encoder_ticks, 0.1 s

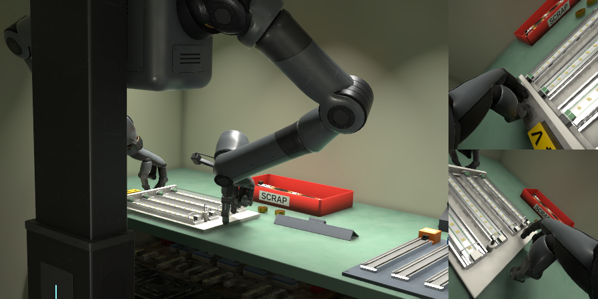R joints 35 42 -98 109 -14 -56 99, 365 8 894, 0 11 -99, 94 34 4, 46, tips 17 4 122, 27 89 124, 6 44 75, -13 40 66. L joints 7 80 -65 99 -17 -14 96, 424 363 888, -1 -1 -100, -98 18 1, 12, tips 16 -32 122, 25 -61 123, 6 -60 123, -13 -40 60. Torso joints 855. Base. Camera -890 -1034 1331, 75 64 -16, 65 -76 2
2447,2527,933,3293,1890,1415,3174,46,17,4,122,27,89,124,6,44,75,-13,40,66,2129,2957,1312,3180,1852,1893,3139,12,16,-32,122,25,-61,123,6,-60,123,-13,-40,60,855,0,0,2048

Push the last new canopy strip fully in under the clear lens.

2452,2522,935,3288,1899,1416,3170,46,17,4,123,28,89,123,6,44,74,-13,40,66,2112,2927,1329,3148,1830,1903,3140,8,18,-36,122,25,-61,123,6,-60,123,-13,-41,58,854,0,0,2048
